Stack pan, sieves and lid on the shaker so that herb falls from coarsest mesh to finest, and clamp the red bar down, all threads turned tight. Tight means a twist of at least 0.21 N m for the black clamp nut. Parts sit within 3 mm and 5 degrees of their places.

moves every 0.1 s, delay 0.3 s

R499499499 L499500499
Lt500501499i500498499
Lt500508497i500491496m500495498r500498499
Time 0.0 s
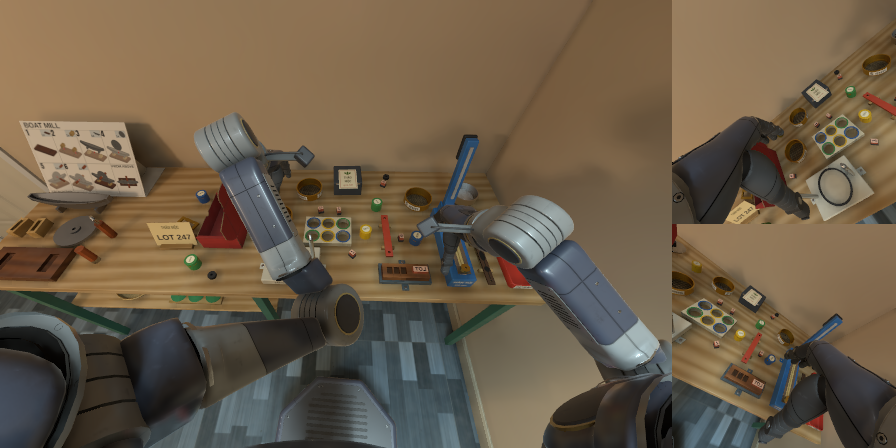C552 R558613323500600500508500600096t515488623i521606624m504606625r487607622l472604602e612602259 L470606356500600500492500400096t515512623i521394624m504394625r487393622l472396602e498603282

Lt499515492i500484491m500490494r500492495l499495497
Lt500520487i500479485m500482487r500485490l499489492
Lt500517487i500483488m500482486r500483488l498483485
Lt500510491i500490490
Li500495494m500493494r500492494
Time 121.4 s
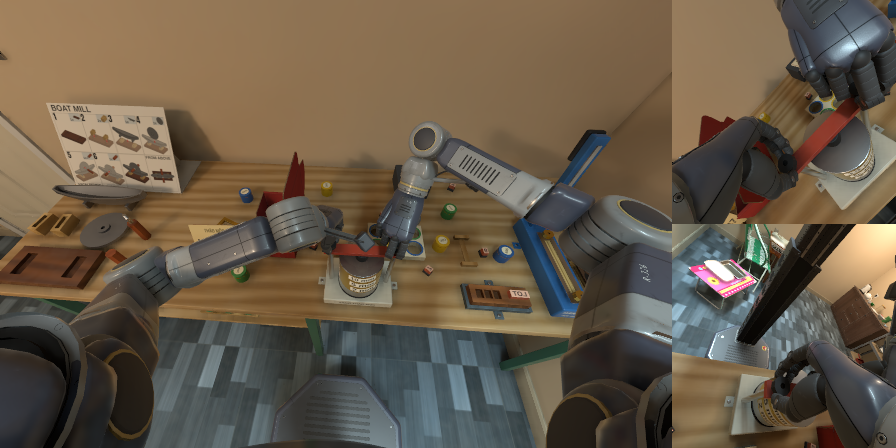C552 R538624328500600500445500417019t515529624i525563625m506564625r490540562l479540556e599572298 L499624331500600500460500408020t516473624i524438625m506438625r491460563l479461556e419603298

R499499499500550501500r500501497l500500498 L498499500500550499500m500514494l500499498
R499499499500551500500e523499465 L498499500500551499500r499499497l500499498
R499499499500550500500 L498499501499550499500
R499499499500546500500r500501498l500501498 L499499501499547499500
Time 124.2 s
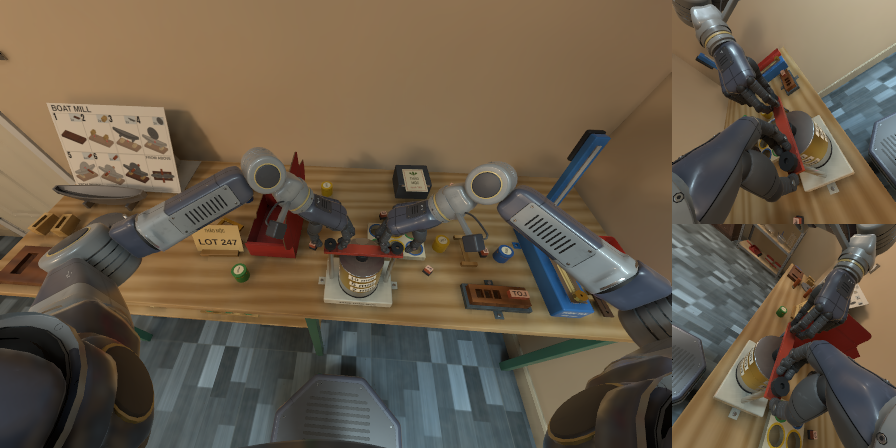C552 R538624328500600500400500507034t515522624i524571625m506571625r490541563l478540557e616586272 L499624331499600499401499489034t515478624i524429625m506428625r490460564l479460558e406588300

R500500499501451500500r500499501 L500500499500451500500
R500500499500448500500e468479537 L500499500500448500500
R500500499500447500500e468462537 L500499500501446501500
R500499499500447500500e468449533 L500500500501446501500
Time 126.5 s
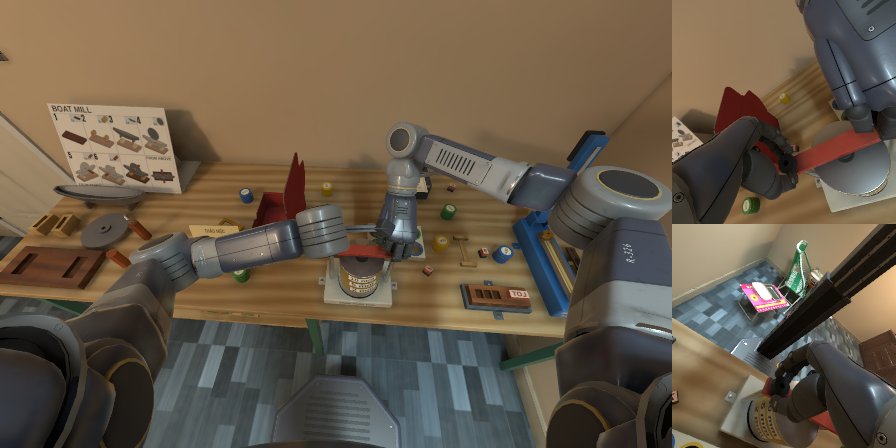C552 R538625328500600500489500401023t515527625i524564626m506564626r490540566l479539559e592564304 L499624331500600500506500400024t515475625i524437626m506436626r490460566l478461560e428600305

R500499499500544500500t504529490i498486495m499487494e532507478 L500500498500545500500t502474492i498514495m500510495l501500497e457491482
R501499499501551500500i498485495r500500497l501501497 L500499498500552500500t502478493i498512496m500508496r500500497l501500497
R501499498501552500500i497484495m499487494r500500497l501501498e538505466 L500499498500552499500t502475492i498514495m499510496r500500497
R501499498500551501500t505527490r500500497l501501498 L500499498500550499500t502473490i497516494m499512495l500500498
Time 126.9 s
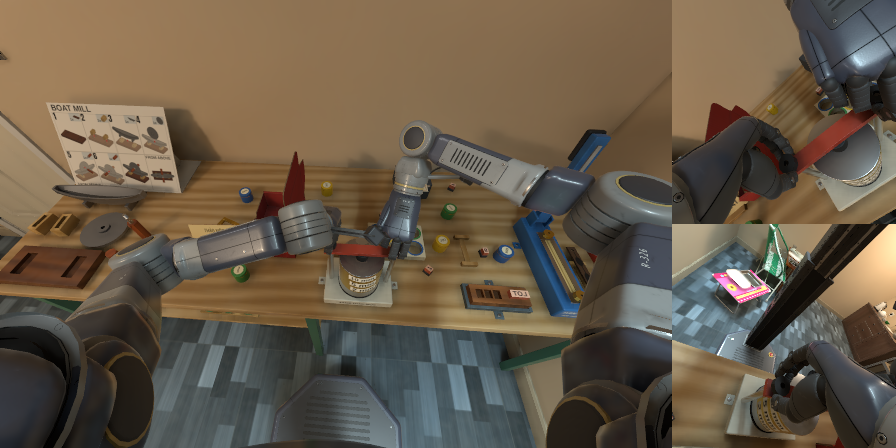C552 R538624328500600500459500409020t514529624i524564626m506564625r490540564l479539557e596564301 L499624331499600500475499403020t515473624i524438626m506439625r490460564l479461558e421599302

R501499498500549501500r500500497l500500498e531499464 L500499499500548499500r500500497l500500498
R501499498501547501500 L500499499500547499500l500500498
R501499498501547500500r500501497l500500498e522488468 L499499499500547499500r499500497l500499498
R500499498500544500500 L500499500500545499500
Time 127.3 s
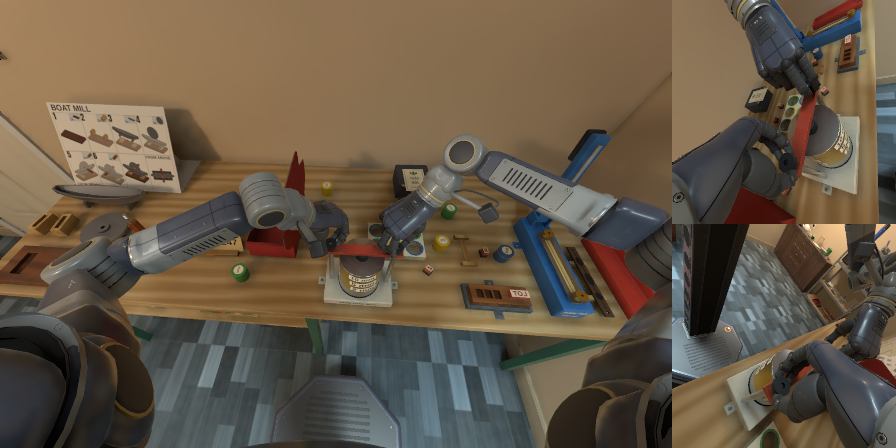C552 R538624328500600500407500463019t513529624i524563626m505563625r490540560l479540555e612566287 L499624331499600500415499447019t515472624i525437626m506438625r491460561l479461555e405592296

R500499498500537500500e509467486 L500499500500538500500
R501499498501531500500r499501499l500501499 L500499500500532500500i497517494r500499499l500499499
R501500498501529500500e498460499 L499499500500529500500
R500500498500528500500e496471502 L499499499500528500500
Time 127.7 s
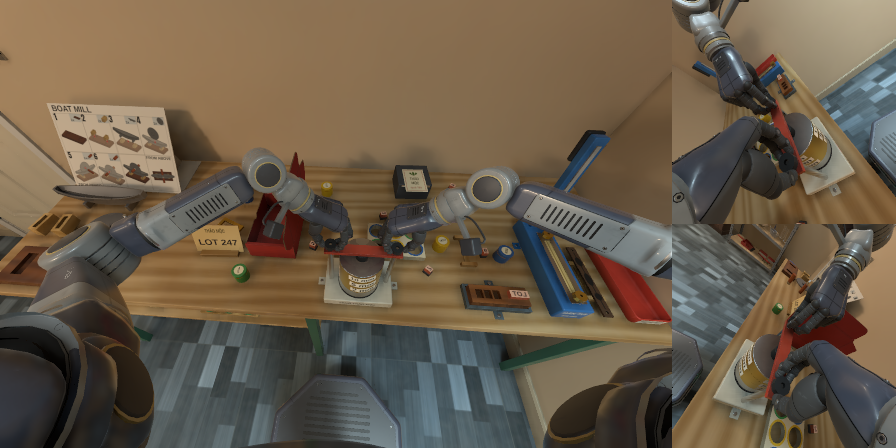C552 R538625328500600500404500528019t513529624i524563626m505563625r491541558l479540552e621562274 L499624331500600500401500511019t516472624i524437626m506439625r490460558l479460553e406588300

R500500497500527499500r500501499l500501499e498497502 L500499500500528501500r500499499l500499499
R500500497500527499500e502524500 L500499500500528501500
R500500497500527500500e503542499 L500499499500527500500e514494509
R500500497500532499500e499554503 L499499499500532500500t500475491r500499499
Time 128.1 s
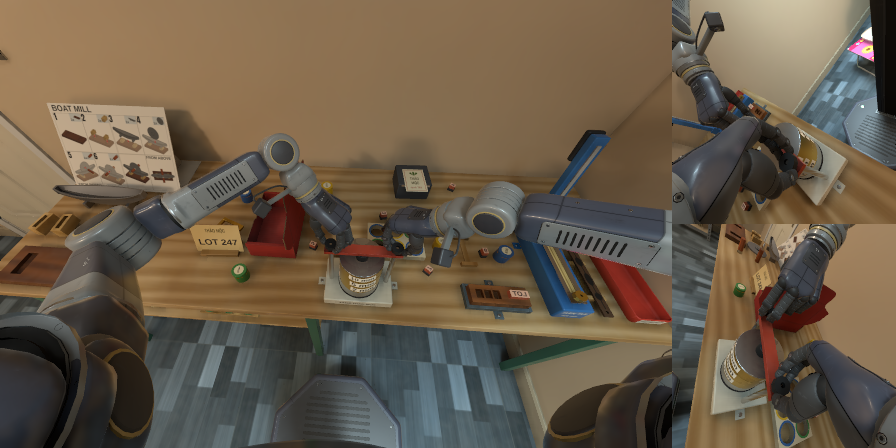C552 R538624328500600500425500566019t514529624i524564626m505563625r490542557l478541552e622547273 L499624331501600500415501552019t516472624i525437626m506439625r490459557l478459552e414585306

R500500497500541499500 L499499500500541501500
R500499498501540499500t506526490i497482493r500501500 L500499500500540501500
R500499498501524499500 L500499500501523500500
hold
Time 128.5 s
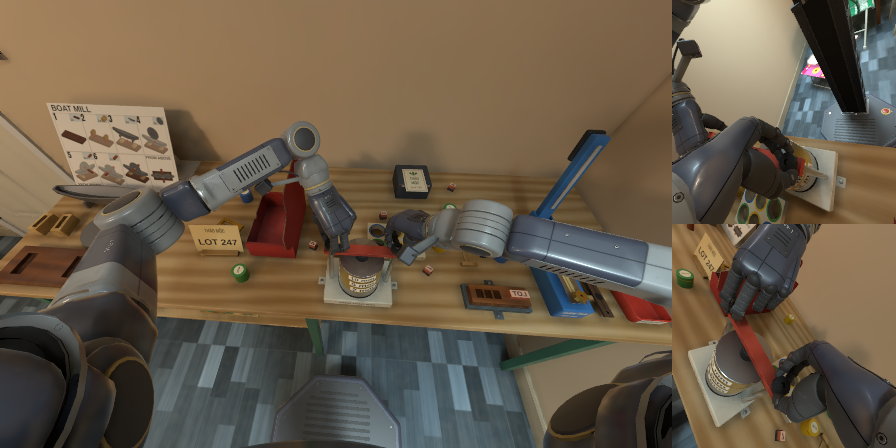C552 R538625327500600500462500592019t513530624i524564626m505564625r490542556l478542551e622563272 L499624331501600500447501585019t516471624i525437626m506438625r490458556l478458551e423582313

hold
R500499498500497499500t504522493i498484495m500489496 L499499500500498501500t500478493i496515495m500510496
R500499498500495499500t501509497i499493498m500495498 L499499500500495501500t500491497i498507498m500504498e497497500
R499499498500492499500t500499500i500501500m500501500 L500499500501492501500t500501500i500499500m500499500
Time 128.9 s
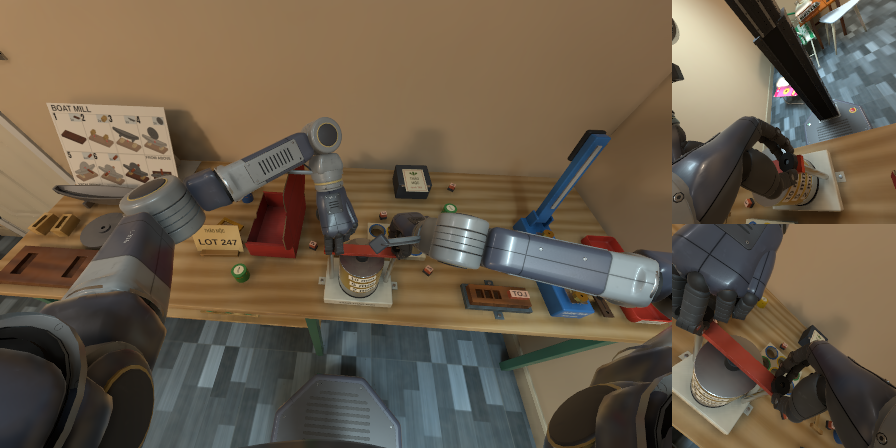C552 R538624327500600501491499600019t515530624i524564626m505563625r490543556l478542551e617572278 L499624331502600500474501596019t516471624i525437626m506439625r490458556l478458551e432579317

R499499498500487499500t499498500i500502500m500502500 L499499500501487501500t500502500i501499500m500498500
R500500498499475499500t499497500i500502500m500503500 L499500499500475500500t500503500i500498500m500498500
R499500498499464499500t499496500i500503500m500504500e513467484 L499500499500464500500t500504500i500497500m500497500e471512485
R499500498500461500500t500495500i499505499m500506500r500498503l500499503e509457490 L499499499500461500500t500506500i499493499m500494500r500500503l501502502
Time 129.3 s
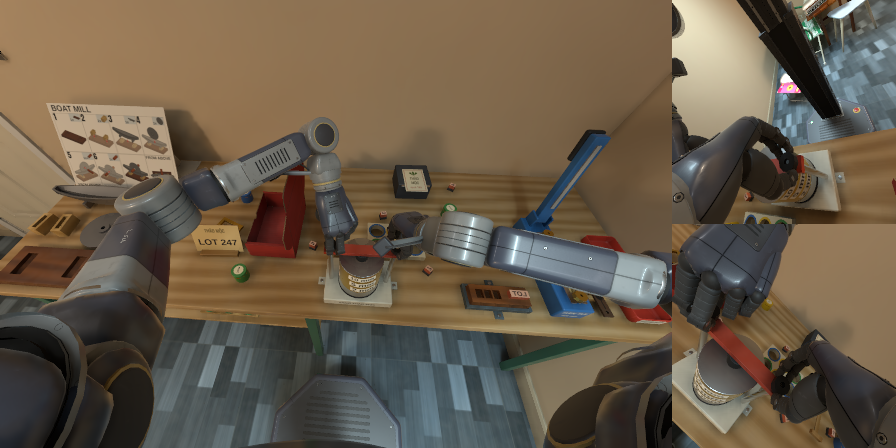C552 R538624327500600501482499598023t515528624i524566626m505565625r490543556l478542551e618571277 L499624331501600500466500594022t516473624i525435626m506437626r490458556l478458551e431578317

R499499499500464500500m501505500r500497504 L499499498500464500500t499503500i499495499m500494500r500501504l501503503
R500498501501468500500i500502499r500498507l501498506 L499500499500468500500t499501500r500502507l500502505
R501499501501468500500i501499500m501500500l500499503e500507500 L499500499500468500500i499500500l500501504e478507483
R501500500500466500500r500500504l500500503e499532501 L500500499500466500500r500500504
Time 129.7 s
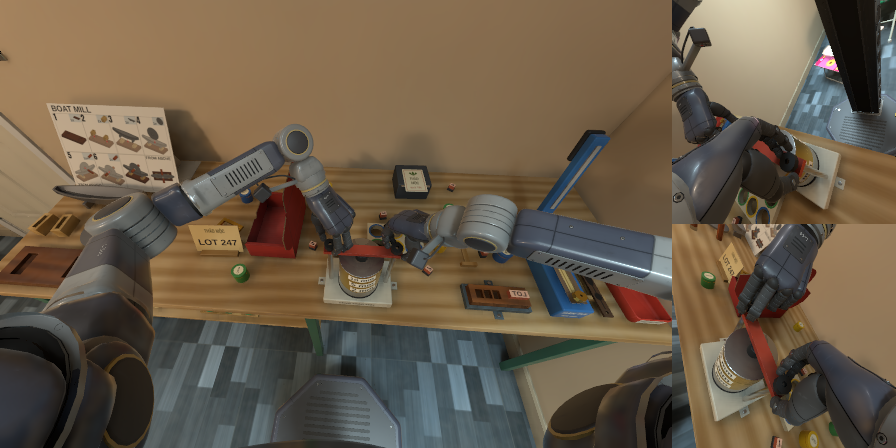C552 R538625327501600500437500578032t515524624i523571626m505570625r490542558l478541552e623559271 L499624331500600500424500565032t516478624i525430626m506432626r490458557l478460552e420583311

R499499499500462501500i500499500l500500502 L500499499500463500500r500500502l501500502
R498499498500459500500r500500502 L500499499500461500500r500500502
R499499498500457500500 L499500498500458500500l500500502e487510483
R499500499500454500500l500500501 L499500498500455500500r500500502
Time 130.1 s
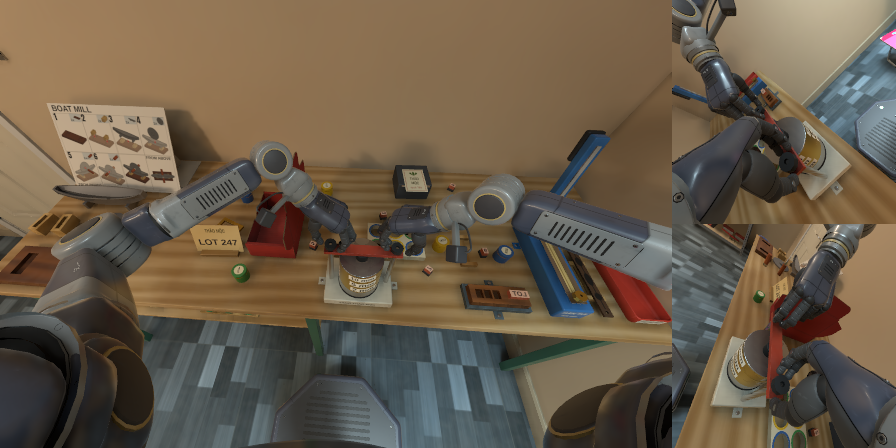C552 R539625328500600501408500538034t515523624i524571625m506571625r490540564l478540557e623560271 L499624331500600500402500520034t515478624i524429625m506429626r490459564l478461557e410586303

R499500499500453499500e474504536 L499499499500453500500r500500501
R499500499500453499500 L500499499500453500500
R500499499500451499500l501499501e466493538 L500499500500451500500l501500501
R500499499500448500500 L500500500500448500500
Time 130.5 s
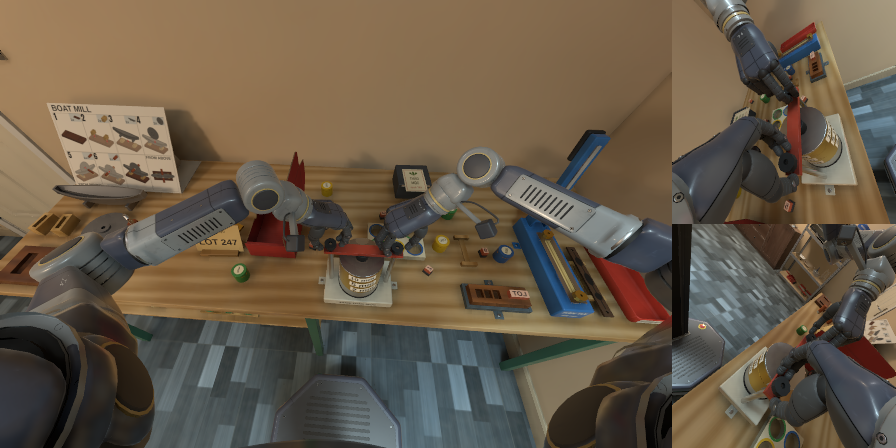C552 R538624328500600500404500474034t515522624i524571625m506571625r490540566l478540559e617570280 L499624331500600500409500458034t515478624i524429625m506429626r490460566l478461559e404590296

R500499499500447500500e461489533 L500500500500446500500
R500500499501447499500e459482531 L500499499500445501500
R500500499501460499500e471480520 L500499499500459501500
R500499499500482500500 L500500498500481501500
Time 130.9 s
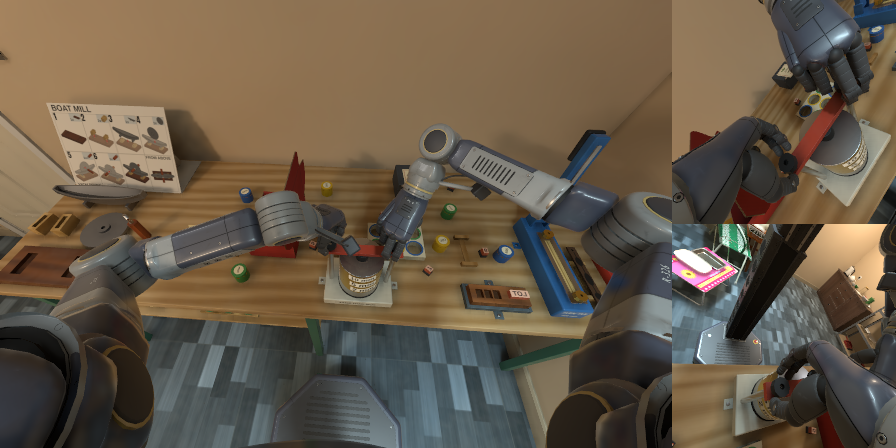C552 R538624328499600500448500415034t515522624i524571625m506571625r490540566l479539560e603568296 L499624331501600499462500407034t515478624i524429625m506429626r490460566l479461560e411595299

R501499498500496500500
hold
hold
hold
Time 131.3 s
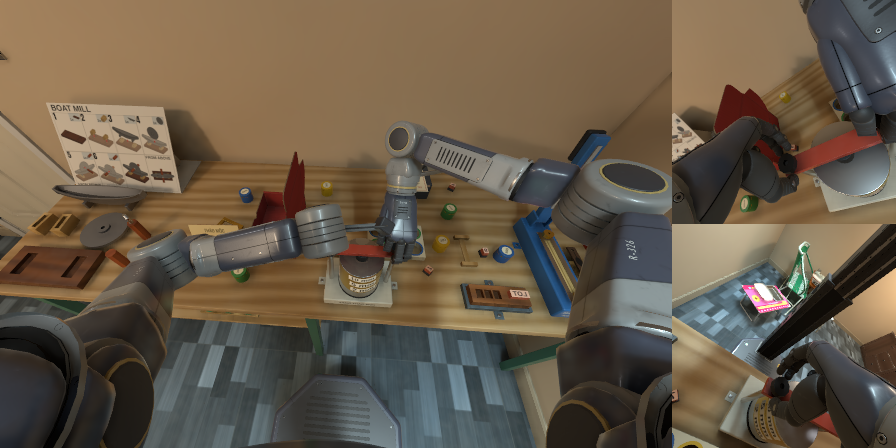C552 R538624328500600500491500400034t515522624i524571625m506571625r490540566l479539560e591561304 L499624331501600500509500400034t515478624i524429625m506429626r490460566l479461560e427599305

Re499510500
Re499518499
Rt500504501i500495500m500495500e498518499 Lt500496501i500505500m501505500
hold
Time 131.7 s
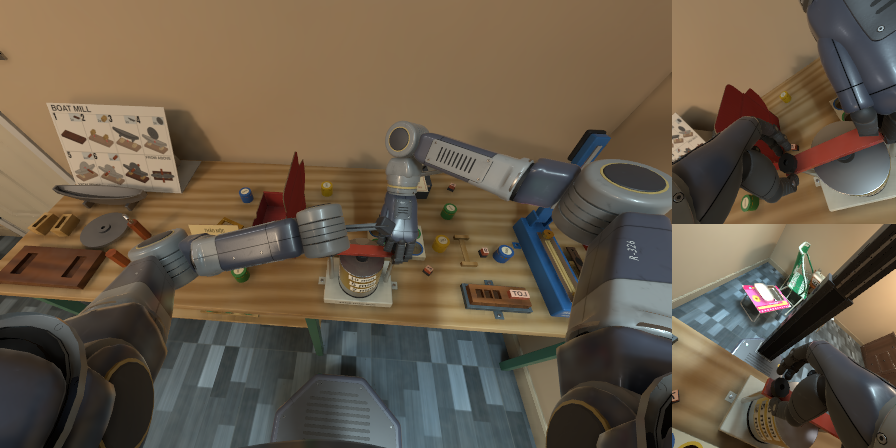C552 R538624328500600501491501400034t515522624i524571625m506571625r490540566l479539560e592561304 L499624331500600499509499400034t515478624i524429625m506429626r490460566l479461560e428599305

R500500499500501499500t500504500i500495500m500495500e498507500 L500500499500501500500t500496500i500505500m500506500
Rt500501500i500495500m500495500 Lt500494500i500505500m500506500
R499500499500502500500i500495500m500495500 L500499500500502500500t500494500i500505500m500506500
Ri500495500m500494500 Lt500500499i500506500m500501500
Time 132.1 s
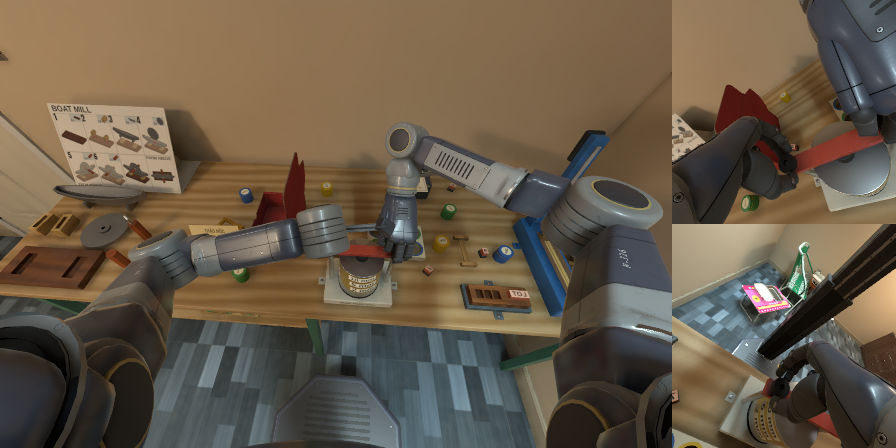C552 R538624327500600500491500400027t515525625i524567625m506567625r490540566l479539560e592568304 L499624331500600499508499400027t515475625i524433625m507433626r490460566l479461560e427599305

R500499499500504500500t500506499i500498500m500497499 L499499499500503500500t500500499i500506500m500500499
R500499499500507500500t501517496i499494498m500494497r500500498l500501498 L499500499500507500500t500487497i499505498m499507497r500500499l500500499
R500500499501517500500t503527491i498490496m499489494r500500497l500500497 L500500499500518500500t501476493i498508496m499512495r500500497l500500498
R499500499501535500500t504529489i498487495m499486493l501500497e523509483 L500500498500535500500t501475493i498509496l501500497
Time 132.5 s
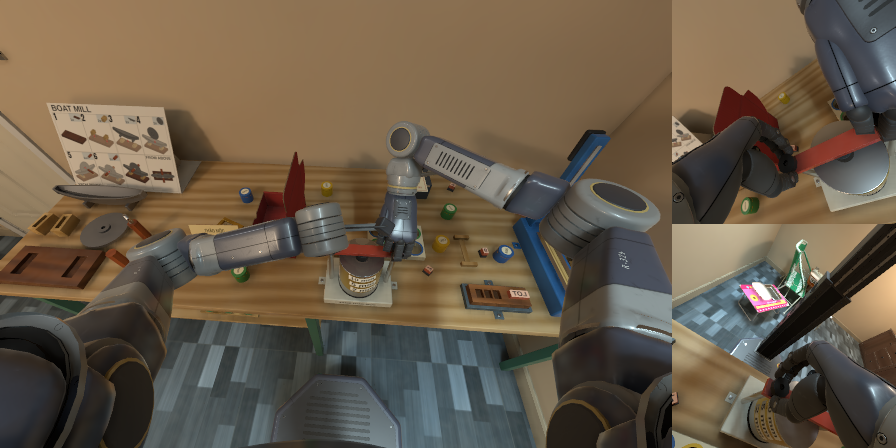C552 R538624327500600500488500401023t515525625i524563626m506563626r490540566l479539560e592569303 L499624331500600499506499400023t515474625i524438626m507436626r490460566l479461560e427599306

R499499498500548500500t504529489i498486495m499484493r500500497l501500497 L499500499500548500500t501474491i498510496m500512495r500500497
R499499498500552501500r500500497e535513468 L499500499500552500500t502472490i498512496m500513495r500500497l501499497
R500499499500551501500l500500498 L499500499500552499500t502469489i498513496m500515494e464476488
R500499499500549500500r500500497l500500498 L499500499499550499500t501470489i498514495r500500497l500500498e471461500
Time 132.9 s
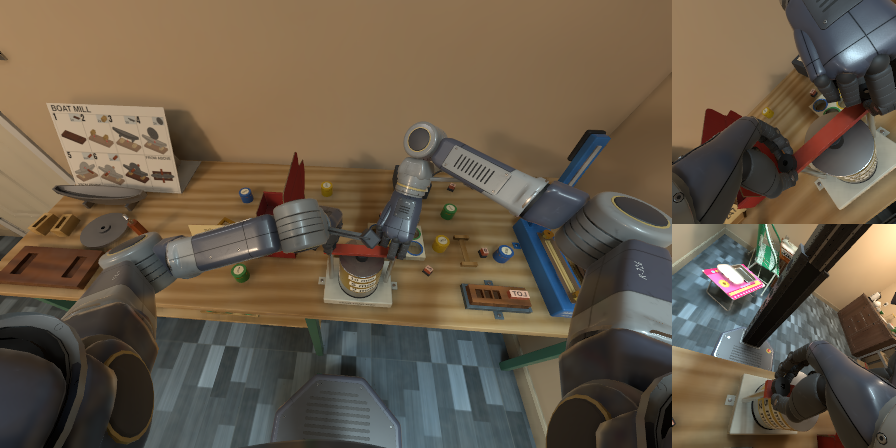C552 R538625328501600501452501412019t515529624i524562625m506564625r490540563l479539557e597571299 L499624331499600499468499405019t516472625i524438625m506437625r490460563l479461557e419598302

R500499499500547500500 L499500500499548499500r500500497l500500498e481452509
R500499499500546500500r500501497l500501498 L499500501500546499500l500500498
R500499499501544500500e520498469 L499500501500544499500r499499497l500499498e507490511
R500499499501543500500 L499500501500543499500
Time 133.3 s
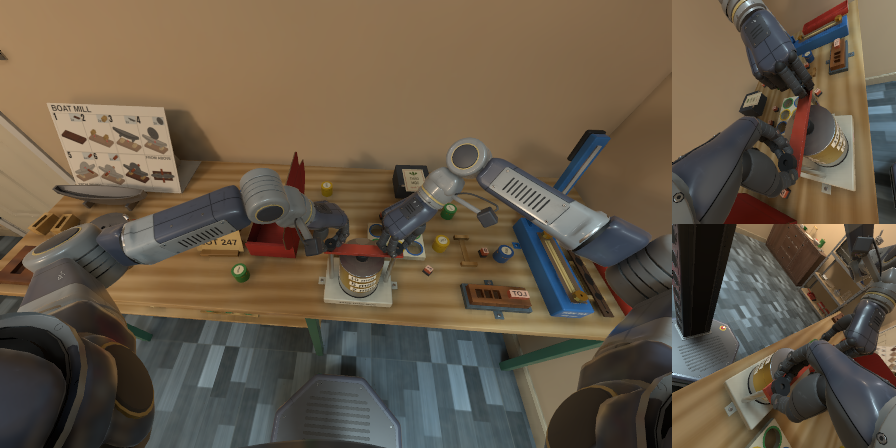C552 R538624328501600500405501469019t515529624i525561625m506564625r491540559l479539554e612576285 L499624331498600499412498453019t516471625i524438625m507437626r491460560l479461554e403586298

R500499499500543500500r499501499l500501499 L499500501500544500500
R500500498500544500500e506507483 L500500501499544500500t500471489r500499499l500499499
R500500498500544499500e494534488 L500500501499544500500
R500500498500544500500r500501499l500501499e480556492 L500500501500545500500
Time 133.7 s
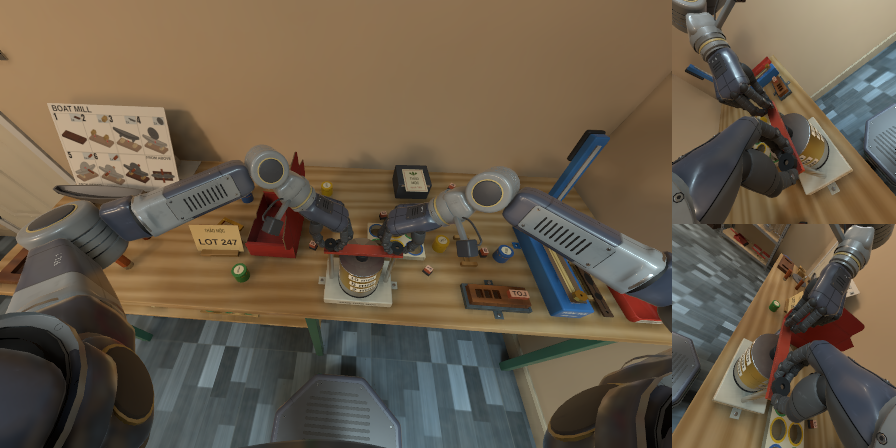C552 R538624328501600501406501534019t514529624i525562625m506564626r491541557l479540552e620576271 L499624331499600500401499517019t517471625i524438625m507437626r490459557l479460552e405579303

R500500499500547500500e473553502 L500500501500548500500t499471489r500499499l500499499e541483524
R500500499500551499500 L500500501500550500500
R500499499500541499500t505527490i497486495m499483492r500501500 L500499501500540500500e538486516
R500499499500520499500 L500499501500520501500
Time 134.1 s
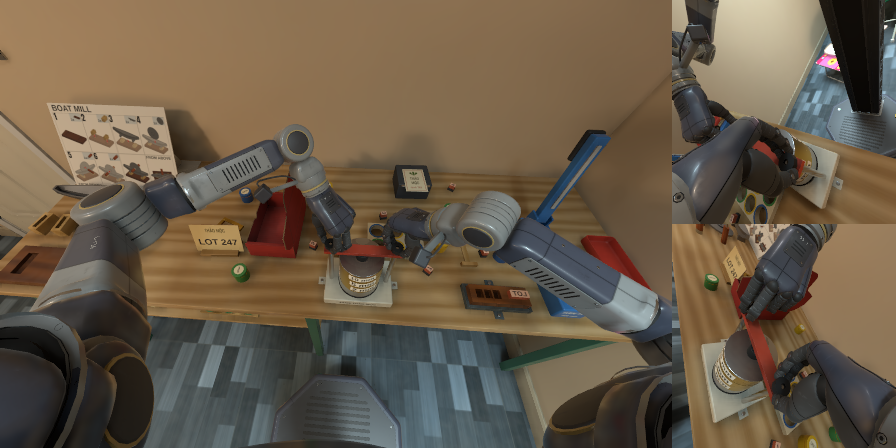C552 R538624328500600500447500585019t514529624i525562625m506564626r490542556l478542551e619588265 L499624331499600500433499575019t517471625i524438625m507437626r490458557l478459551e418577312

hold
R501499498500501499500
hold
hold
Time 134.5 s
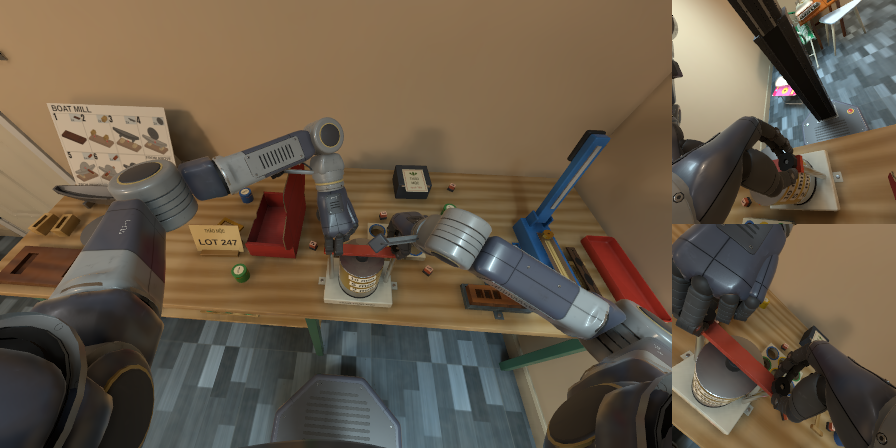C552 R538625328500600500490500600019t515529624i524562625m505564626r490543556l478542551e609598271 L499624331499600500473500596019t517470624i524437626m507436626r490458556l478458551e432572319

R500499498499498499500t502514496i498493498m500491497 L501500500501498500500t499485496i499508498m499509497
R500499498499495499500t499500500i500499500m500499500 L501500500501496500500t501500500i500501500m500501500
R500499498500492499500t500499500i500501500m500501500 L500500500500492500500t500501500i500499500m500499500
R501500498500487500500t500498500i500502500m500503500 L500500500500486500500t500502500i499497500m500498500
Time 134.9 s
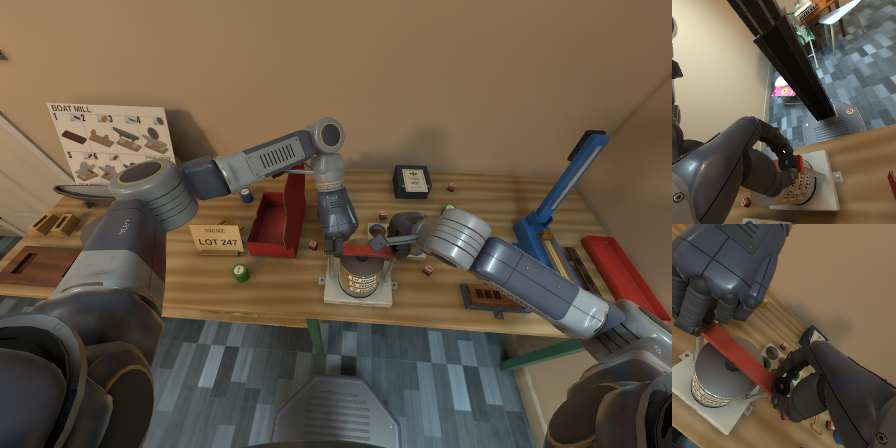C552 R538625328500600501491499600019t515529624i524562625m505564626r490543556l478542551e609599271 L499624331499600500473500596019t517471624i524437626m507436626r490458556l478458551e432572319

R500500498499472500500t500497499i500503499m500504499 L500500500501472500500t500503500i499497500m500497500e476506491
R500500498499457499500t500494499i500507499m500506499r500499502l500499501 L500500500501457500500t499507499i499494499m500493499r500501502l500501501
R500500499500451500500t500496500i499507499r500500504l501497503 L499499499500451500500t499505500i499495499m500495499r500503503l501503503e459509479
R500499500500452501500i499505500m501502500r500499504l500499504 L499499498500452499500t498502500m499497499r500502506l500501504
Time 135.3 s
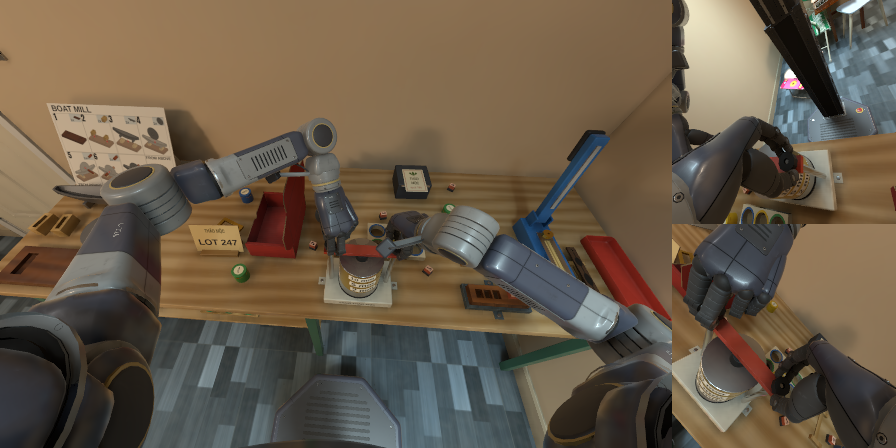C552 R538625327500600500474500596025t515527624i525565626m505567626r490543556l478542551e611597269 L499624331499600500457499590025t517473625i524434626m507433627r490458556l478458551e429573318

R500499500500452501500i499501500r500497504l500499503 L499500498500453499500i500499500m499500499r500501504l500501503e465502477
R500499500500451501500r500498504l501499505 L500500499500452500500r500500503l501501506
R500499500500453501500i500498500r500498504 L500499499500453500500m500501500r500500502
R500499500500457500500r500500502l501500504 L500499499501457499500i500501500r500500502
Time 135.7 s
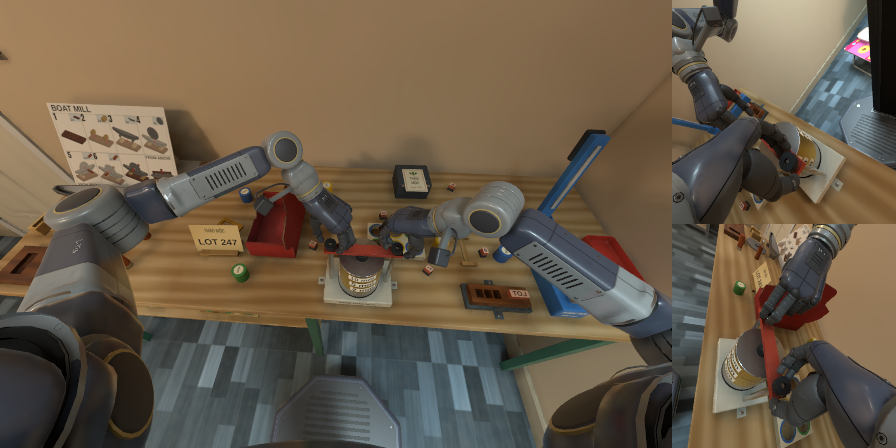C552 R538624327501600500417501556035t515522624i524573625m506572625r490542560l478540554e618588265 L499624331499600500408499540035t516478625i523428625m507428626r490460560l478460554e412576309

R499499499501460500500r500500502l500500502 L500499499501460499500r500500502e490496492
R499500498500461500500 L500499498500461500500r500500502
R500500499500461500500 L500500498500461500500r500500502
R500500499500460500500e477487533 L500500499500460500500
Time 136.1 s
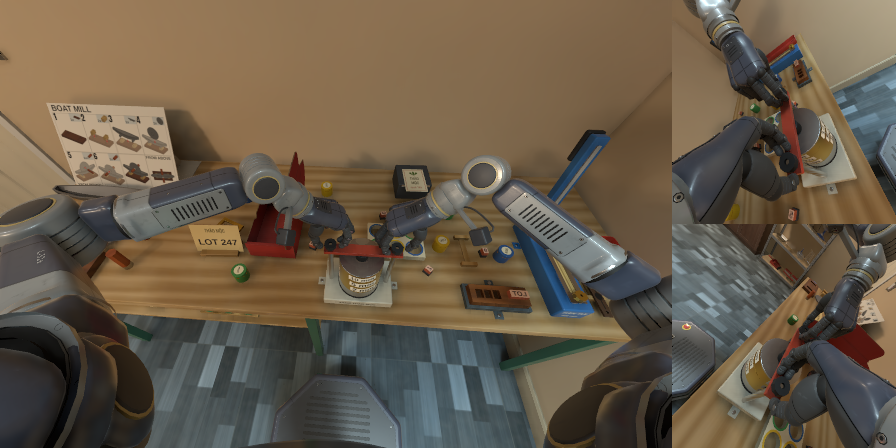C552 R538624328501600500400501492034t515522624i524571625m506571625r490540564l479539559e615585275 L499624331499600500403499475034t515477625i523429625m506429625r490460563l479461559e401574302

R500500499500456500500 L500499500501455500500
R500500499500451500500e469478536 L500499500501450500500
R499500499500448500500e468462536 L501499500501447500500
R500499499500448500500e467451533 L501499500501448500500
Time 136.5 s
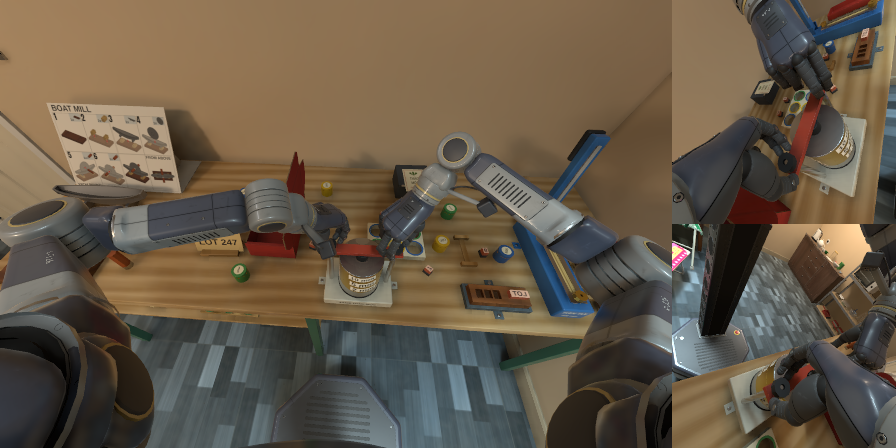C552 R538624327500600500422500437034t515522624i524571625m506571625r490540565l479539560e607581288 L499625331499600499434499425033t515477625i523429625m506429625r490460565l479461559e402575302

R500499500500465500500e475464521 L500499499501464501500
R500499499500486500500 L499500499500485501500
L499500499
hold
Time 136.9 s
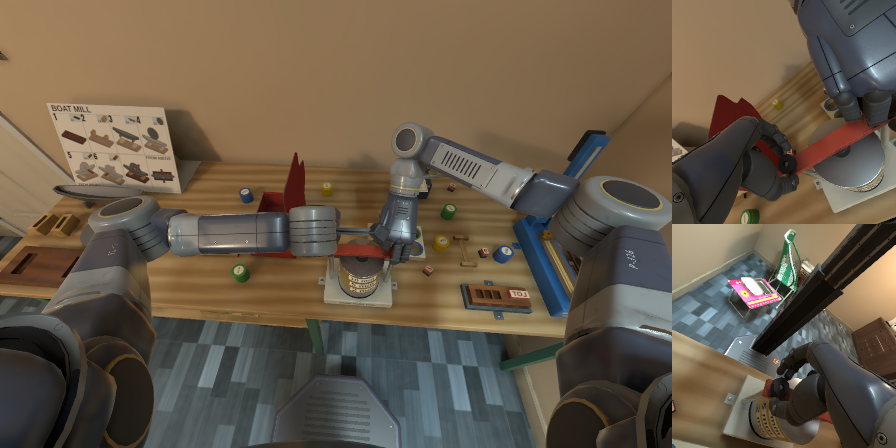C553 R538625327500600500486500401034t515522624i524571625m506571625r490540565l479539560e594567302 L500625331501600500502500400033t515477625i523429625m506429625r490460566l479461559e420584311

Rt500502500i500499500m500497500 L500499499500500501500t500497500i500502500m500503500
R500500499501501500500t500504500i500496500m500495500 Lt500494500i500504500m500505500
Rt500504500m500495500 L500500499500501500500i500504500m500505500
R500499499500501500500t500504500i500496500m500495500 Lt500500499i500504500m500505500
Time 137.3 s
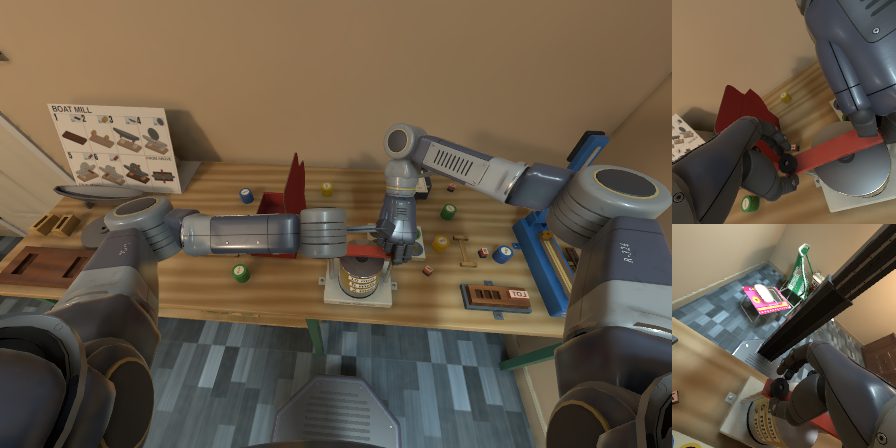C552 R538625327500600500492500400034t515522624i524571625m506571625r490540565l479539560e591564304 L499625331500600500508500400033t515477625i523429625m506429625r490460566l479461559e424585312

R500499499500502500500t500504500i500496500m500495500 L500500499500501500500t500501499i500504500m500505500
R499500499500502500500t500499500i500496500m500495500 L500500500500502500500i500504500m500505500
R500500499500502500500i500496500m500499499 L500500499500503500500i500504500m500500499
R500500499500505500500t500505499i500499500m500497499 L500499498500505500500i500505500
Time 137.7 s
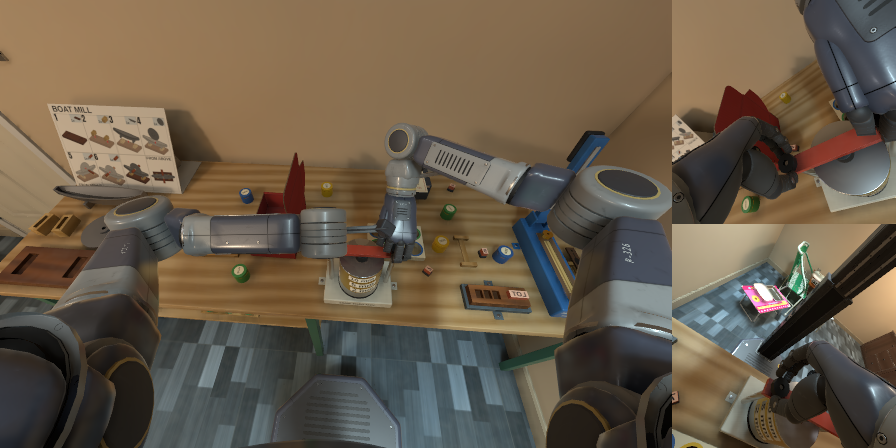C552 R538625328500600500490500400025t515526624i524566625m506565626r490540565l479539560e591564304 L499625331500600500508500400026t515475624i523434625m506435625r490460566l479461559e424585312

R500500500500509500500t501516496i499495498m499492496r500501499l500500498 L500499498500508500500t500498500i500501500m500502499
R500500500500524500500t502525493i498490497m499487495r500500497l501500497e515501491 L500500499500524500500t501488498i499506498m500508498r500499499l500499499
R500499499501542500500t503524492i498489496 L500500498499542500500t501483496i499508497m500510497r500500497l500500497
R500499498501549500500t503525491i498487495m500487494r500500497l501501497e536507473 L500500498499549500500t501482495i499508497e454484478
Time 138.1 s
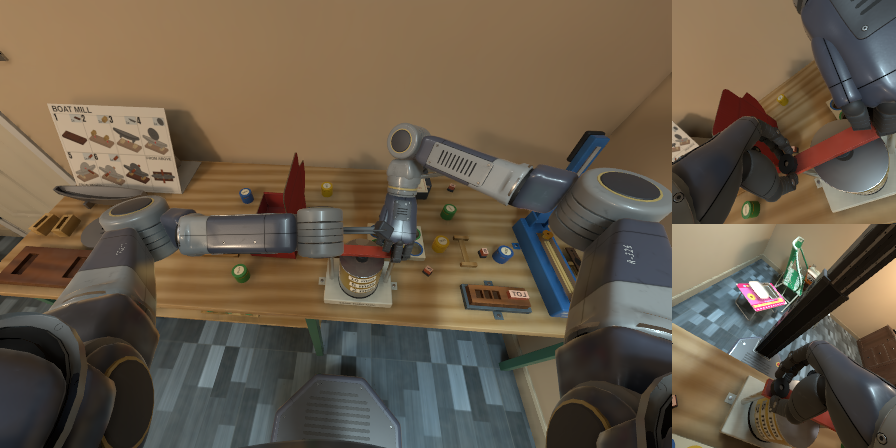C552 R538625327501600500484500401023t515526624i524564625m506564626r490540565l479539560e592564304 L499625331499600500502500400025t515476624i524437626m506436625r490460566l479461559e423584312

R500499498500549501500t503526491i498486495m500486494r500500497 L500500497500549500500t501480494i498510496m499510496r500500497l501500497e462475481
R500499498500546501500l500500498 L500500497500546499500t501478493i498511496m499511495r500500497e471471486
R500499499500542501500i497488496r500500497l500500498 L500500498499542499500t501476492i498513495m499513494r500500497l501499498
R500499499500539500500e523500472 L499500499499540500500t501475491i498514495r500500497l500500498
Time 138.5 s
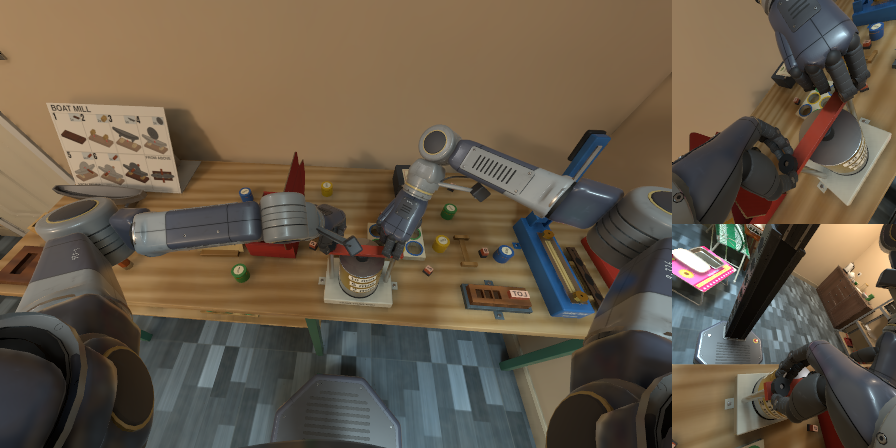C552 R538625327501600500431501428020t515528624i524563625m506563625r490540562l479539556e603565296 L500624331498600499445499417021t516474624i524438625m507438625r490460563l479461557e409579306

R500499499500538500500r500501497l500501498e521493473 L499500499499539500500l500500498
R500499499501539500500 L499499499499539499500r500499497l500500498
R500499498501538500500e515485477 L499499499499538499500
R500499499500535500500t504526490i498487495r499501499l500501499e511474485 L499499499500535499500
